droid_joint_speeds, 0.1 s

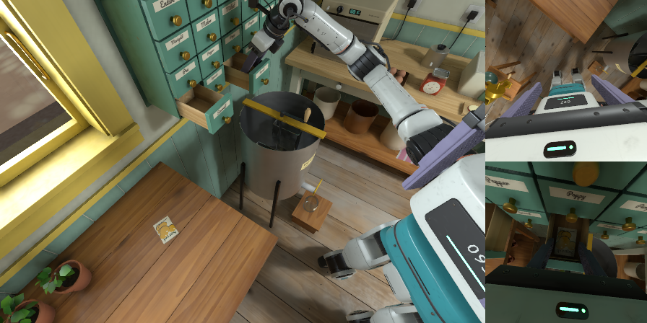R joints 149 85 -115 77 -110 99 29, 414 -697 341, 35 -35 -87, -70 -71 0, 63. L joints 158 -4 -108 53 -22 115 -118, 304 -26 531, 0 0 -100, 0 -100 0, 128. Torso joints 377. Camera 551 14 802, -8 -57 -82, -98 18 -3

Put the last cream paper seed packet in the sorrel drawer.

[0.09, -0.15, 0.14, -0.07, 0.04, 0.33, -0.03, 0.51, 0.01, 0.02, 0.00, 0.03, 0.00, -0.01, 0.00, 0.00, 0.001]
